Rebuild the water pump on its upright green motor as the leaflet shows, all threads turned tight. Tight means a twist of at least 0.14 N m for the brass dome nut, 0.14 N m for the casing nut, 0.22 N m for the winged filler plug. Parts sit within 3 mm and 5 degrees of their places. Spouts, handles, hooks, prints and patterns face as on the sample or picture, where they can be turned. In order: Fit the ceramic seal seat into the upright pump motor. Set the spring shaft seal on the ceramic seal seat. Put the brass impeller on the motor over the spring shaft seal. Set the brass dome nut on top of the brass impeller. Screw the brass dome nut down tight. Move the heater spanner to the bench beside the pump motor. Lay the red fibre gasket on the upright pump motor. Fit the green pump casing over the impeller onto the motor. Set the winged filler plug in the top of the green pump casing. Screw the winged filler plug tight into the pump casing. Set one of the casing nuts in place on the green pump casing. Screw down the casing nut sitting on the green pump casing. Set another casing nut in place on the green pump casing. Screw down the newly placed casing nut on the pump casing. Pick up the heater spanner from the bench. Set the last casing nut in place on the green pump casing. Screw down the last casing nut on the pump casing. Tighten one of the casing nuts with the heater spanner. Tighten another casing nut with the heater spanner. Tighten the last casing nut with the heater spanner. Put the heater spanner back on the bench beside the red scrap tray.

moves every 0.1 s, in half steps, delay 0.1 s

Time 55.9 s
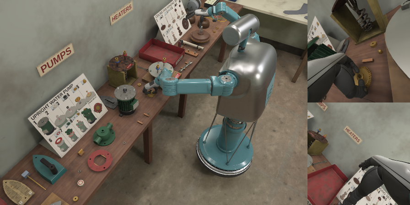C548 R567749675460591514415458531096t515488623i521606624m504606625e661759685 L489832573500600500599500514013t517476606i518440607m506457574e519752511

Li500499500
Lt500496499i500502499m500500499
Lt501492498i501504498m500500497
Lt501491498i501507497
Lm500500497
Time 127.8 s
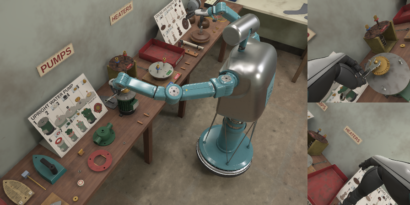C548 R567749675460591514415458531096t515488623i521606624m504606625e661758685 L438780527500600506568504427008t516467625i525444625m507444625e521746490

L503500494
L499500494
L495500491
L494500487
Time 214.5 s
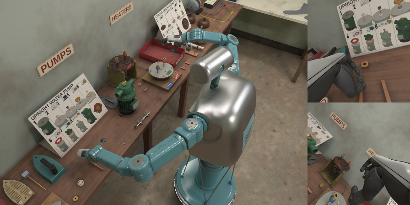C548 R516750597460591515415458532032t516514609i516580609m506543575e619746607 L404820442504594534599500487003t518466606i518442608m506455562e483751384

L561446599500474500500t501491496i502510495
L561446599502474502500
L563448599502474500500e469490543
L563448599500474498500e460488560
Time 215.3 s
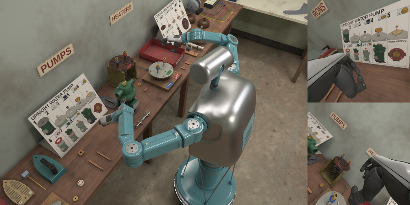C548 R516750597460591515415458532032t516514609i516580609m506543575e619746607 L430798483491594534597500525003t518466606i519443608m506455562e472747401

L561450597498474498500e473478627
L563450597498476500500e485476631
L565454600500478500500e498474637
L561464595500478500500e511460630
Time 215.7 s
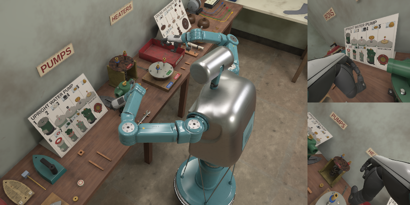C548 R516750597460591515415458532032t516514609i516580609m506543575e619746607 L444787504485594531591500542003t518466606i519443608m506455562e466742428

L550488577500476500500e522454613
L536510554500474500500e522474587
L518518527500482500500
L505516509
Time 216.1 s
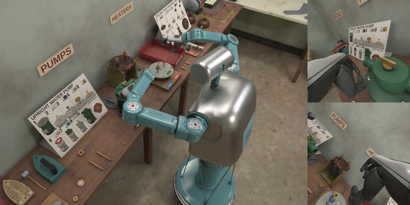C548 R516750597460591515415457532032t516514609i516580609m506543575e619746607 L455783521480594528581500558003t518466606i519443608m506455562e470735452

Lt500492496i501508495
Lt500495498i501506497
Lt500496498i501505497
hold
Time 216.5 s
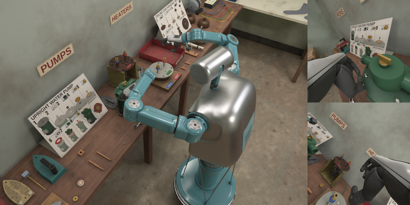C548 R516750597460591515415457532032t516514609i516580609m506543575e619746607 L455785522479594527580500561003t518466606i518443608m506455562e471736454

hold
hold
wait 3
L489506506
L480510511
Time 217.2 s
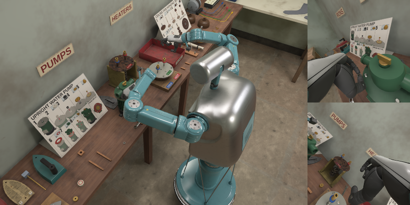C548 R516750597460591515415458532032t516514609i516580609m506543575e619746607 L455785522479594527580500560003t518466606i518443608m506455562e471736454

L482514513
L486516510500498500500
L493514505
L498512502500502500500
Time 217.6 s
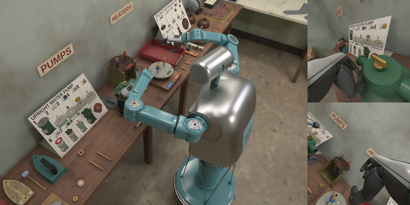C548 R516750597460591515415458532032t516514609i516580609m506543575e619746607 L451788524479594527579500561003t518466606i518443608m506455562e471738456

L500508500500506500500t500495498
L498506500500512500500t500494497i501506497
L498506500500520500500t500493497i501507497
L498506500500524500500t500492496i502508496
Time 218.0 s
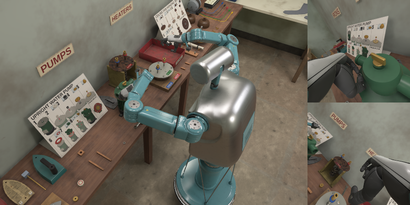C548 R516750597460591515415457532032t516514609i516580609m506543575e619746607 L451789524481594528583500556003t519466606i518443608m506455562e471738455

L500504498500516498500t500491496
L503502496t500490495i502509495
L503500496498502500500
hold
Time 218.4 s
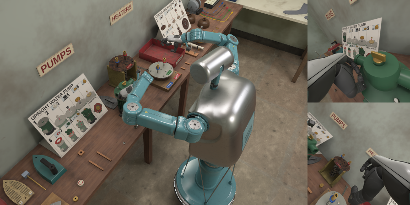C548 R516750597460591515415458532032t516514609i516580609m506543575e619746607 L452789524484594530588500548003t519466606i519443608m506455562e469738451

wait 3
L500500500t499495498i500505498
Lt499500500i500501500
L500502502t500501500i500499500
Lt500502500i500498500
L503504496502500502500t500502500i500498500
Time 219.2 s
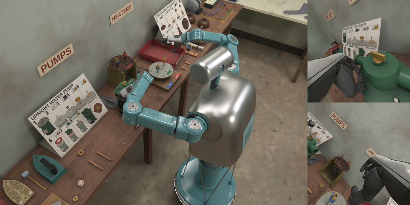C548 R516750597460591515415457532032t516514609i516580609m506543575e619746607 L452789524484594530588500548003t519467606i519442608m506455562e469738451

L506504491501500506500t500502500i500498500e499494494
L509504481502500511500
L514500476502500512500i500498500m500500501
L511502480t499499500m500501505
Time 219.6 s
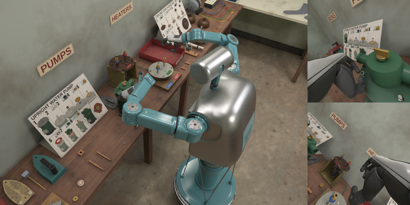C548 R516750597460591515415458532032t516514609i516580609m506543575e619746607 L453790521478593531588504548007t519469606i519440608m506455562e469737450

L506500489i499499500m500502507
L503500494500500500500m500502507
Lm500501507
Lm500500505
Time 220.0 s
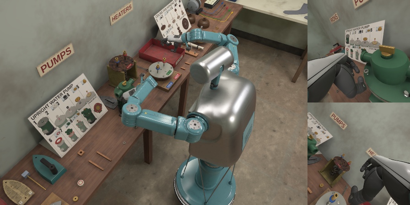C548 R516750597460591515415458532032t516514609i516580609m506543575e619746607 L454790519477592531588506548005t518468606i518439608m506457570e469738448

Lm500500502
Lm500499502
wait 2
L522504514
L542506527500502500500
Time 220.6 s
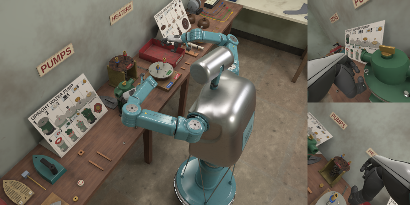C548 R516750597460591515415458532032t516514609i516580609m506543575e619746607 L454790519477592531588506548006t518468606i518439608m506456574e469738447

L527506535
L490502527
L438500492e494492475
L406502458t500500501e484490435
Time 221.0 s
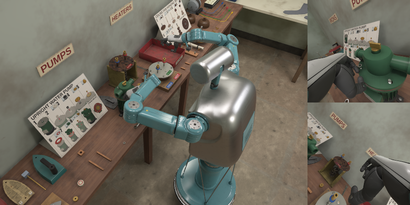C548 R516750597460591515415458532032t516514609i516580609m506543575e619746607 L458790525477592531588506547005t518468606i518439608m506456574e470739454

L427502452
L479506456
L532512491t499492495
L587504541t500497498
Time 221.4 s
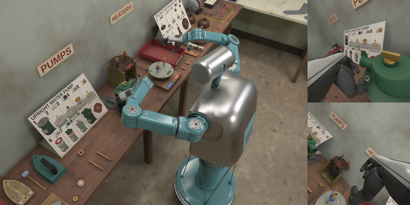C548 R517750597460590515415457532032t516514609i516580609m506543575e619746607 L448790517477592532588506547007t518470608i518439608m506456574e468737443

L568496554500500502500t500499499
L506500535e511496534
L438502492e495496481
L406500456t500501501e484496437
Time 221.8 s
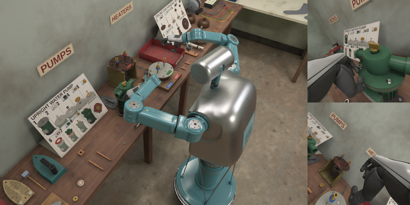C548 R516750597460590515415457532032t516514609i516580609m506543575e619746607 L458790525476592532588507547004t518466605i518439608m506456574e470738454

L429502452
L482506463
L556504505
L592498542e514496563
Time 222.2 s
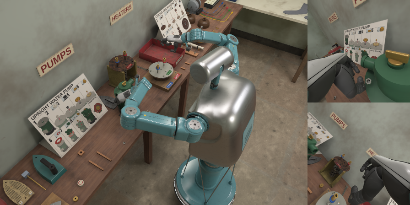C548 R516750597460591515415458532032t516514609i516580609m506543575e619746607 L447791517477592532588506547005t517468606i518439608m506456574e468738443

L565498551e517496568
L504500535
L440502494
L406502458
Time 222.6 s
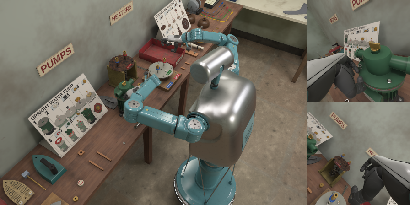C548 R516750597460591515415458532032t516514609i516580609m506543575e619746607 L458790525476592532588507547005t517467606i518439608m506456574e470738454

L425502451
L482506461e492496460
L556502505e505496521
L592496542e514498563
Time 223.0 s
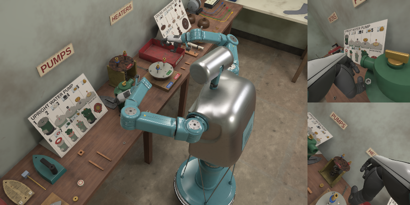C548 R516750597460591515415458532032t516514609i516580609m506543575e619746607 L447791517477592532588506547005t517468606i518439608m506456574e468738443

L563500551e516502563
L504502535e510504536
L440500494e494498477
L406502458e484498437
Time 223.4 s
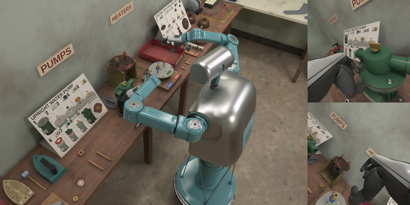C548 R516750597460591515415457532032t516514609i516580609m506543575e619746607 L458790525476592532588507547005t517467606i518439608m506456574e470738454

L427502452e485498433
L479508458
L554502505
L592496544
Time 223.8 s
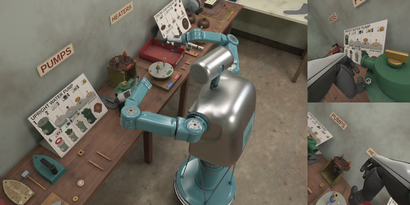C548 R516750597460591515415458532032t516514609i516580609m506543575e619746607 L447791517477592532588506547005t517468607i518439608m506456574e468738443

L564500553e517500568
L504502535e511496534
L438500492e494496477
L404502456e484498439
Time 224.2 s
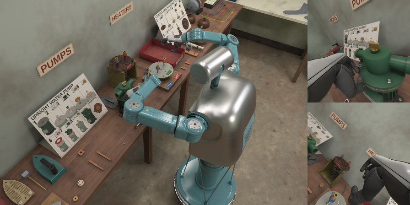C548 R516750597460591515415458532032t516514609i516580609m506543575e619746607 L458790525476592532588507547004t517467606i518439608m506456574e470738454

L425502453
L482506463
L556500505
L592498542
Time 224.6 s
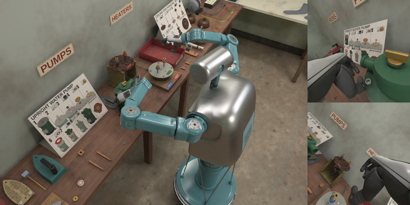C548 R516750597460591515415458532032t516514609i516580609m506543575e619746607 L447791517477592532588506547005t517468606i518439608m506456574e468738443

L563502551e517500568
L504502535
L440498494
L406502458
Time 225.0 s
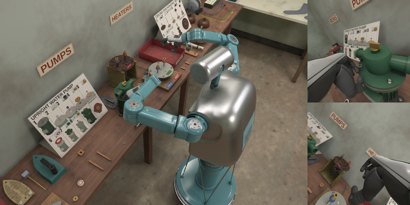C548 R516750597460591515415458532032t516514609i516580609m506543575e619746607 L458790525476592532588507547004t517467606i518439608m506456574e470738454

L425502451
L473508455e492496460
L530512489t501494496e502498511
L570510520t499493495e512504551
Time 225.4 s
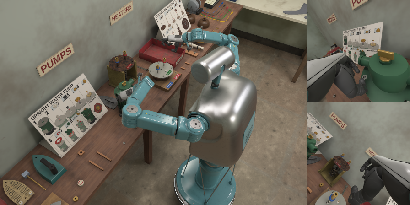C548 R517750598460590514415457532032t516514609i516580609m506543575e619746607 L450789520477592532589506545010t519473610i518439608m506456574e468737445

L563506535t496496496e514506553
L531504533t495504496
L478500500t495512497
L434500467t497517499
